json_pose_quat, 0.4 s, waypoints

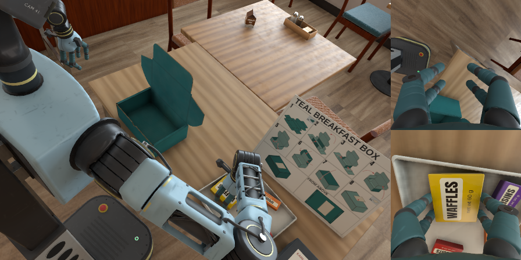R 368 -391 21, 0 -1 -100, 99 -15 0, 79, tips 18 -47 131, 19 48 131, -19 48 131, -19 -47 131. L 378 380 150, 14 0 -99, 93 34 13, 39, tips 19 28 131, 19 -28 131, -19 -28 131, -19 28 131. Base. Camera -73 -446 899, 53 29 -80, 60 -79 11
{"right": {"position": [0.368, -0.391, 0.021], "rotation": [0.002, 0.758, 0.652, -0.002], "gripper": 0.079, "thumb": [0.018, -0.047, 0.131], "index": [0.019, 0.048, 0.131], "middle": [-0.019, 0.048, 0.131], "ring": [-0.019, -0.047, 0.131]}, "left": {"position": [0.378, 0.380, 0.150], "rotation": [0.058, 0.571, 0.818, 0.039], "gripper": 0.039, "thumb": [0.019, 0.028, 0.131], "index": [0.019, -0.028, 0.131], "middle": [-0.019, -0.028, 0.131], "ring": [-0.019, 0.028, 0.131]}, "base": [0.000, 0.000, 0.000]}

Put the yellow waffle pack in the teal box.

{"right": {"position": [0.367, -0.376, 0.076], "rotation": [0.001, 0.714, 0.700, -0.002], "gripper": 0.064, "thumb": [0.018, -0.038, 0.131], "index": [0.019, 0.036, 0.132], "middle": [-0.019, 0.032, 0.132], "ring": [-0.019, -0.033, 0.132]}, "left": {"position": [0.377, 0.380, 0.150], "thumb": [0.019, 0.027, 0.131], "middle": [-0.019, -0.029, 0.131], "ring": [-0.019, 0.029, 0.131]}}
